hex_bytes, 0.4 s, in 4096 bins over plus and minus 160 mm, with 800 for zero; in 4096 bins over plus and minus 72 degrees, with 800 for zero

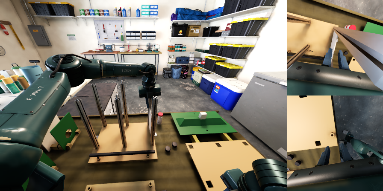R 279 461 82, 0 100 1, 14 1 -99, 34. L 39 332 448, 9 100 1, 99 -10 6, 20. Base. Head 19 31. Camera 570, 0 51 86, 100 0 0

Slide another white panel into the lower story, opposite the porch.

800800800800800800B107F84A154480C877808D25800800800800800
